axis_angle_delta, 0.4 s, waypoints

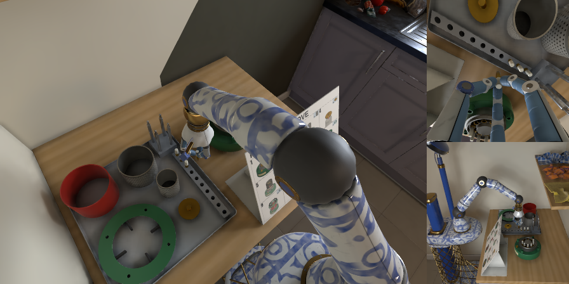R 572 38 978, 0 1 -100, 100 0 0, 7, tips 0 -10 146, 12 6 146, -9 5 146. Base. Camera 264 264 1636, 39 -37 -84, -62 -78 5

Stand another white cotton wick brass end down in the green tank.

position: 1.2 -9.4 3.3; rotation: 0.01 -0.01 1.00 5.6; gripper: 0.0; thumb: 0.0 0.9 -0.5; index: -1.3 -0.7 -0.7; middle: 1.3 -0.7 -0.7
base: 0.0 0.0 0.0
